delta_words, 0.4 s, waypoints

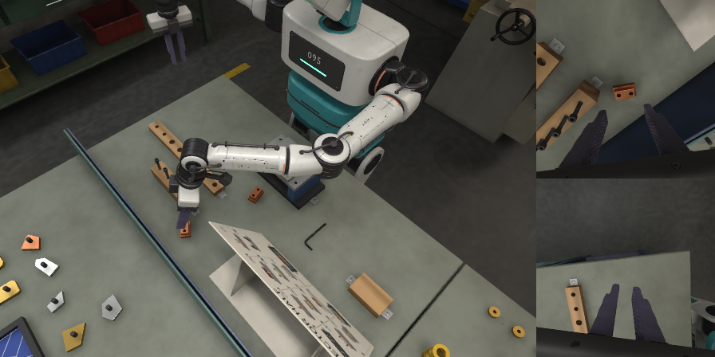R -300 790 1056, 0 100 -1, 89 1 46, 22. L -234 884 504, -30 95 -3, 12 0 -99, 62. Base. Camera 983, 1 82 58, 100 -1 0

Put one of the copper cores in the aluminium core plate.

R right 0 tipaway 0 L left 2 down 72 near 2 ccw 1 tipleft 1 B500500500
